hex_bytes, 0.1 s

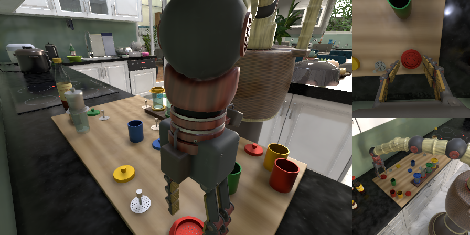R 27 276 182, 1 100 1, 70 0 -72, 70. Camera 341, 0 43 90, 100 -1 0

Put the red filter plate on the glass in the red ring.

8017FF80C80080080077E
